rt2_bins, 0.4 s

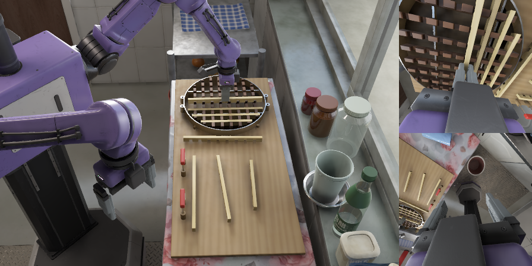R 540 -20 390, 0 0 -100, 0 -100 0, 94. L 261 617 75, 0 1 -100, 70 -71 0, 9. Base. Camera 971 -264 1074, -48 50 -73, 73 69 -1

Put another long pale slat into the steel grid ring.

0 126 131 129 127 128 128 0 126 131 127 128 128 128 255 128 128 128
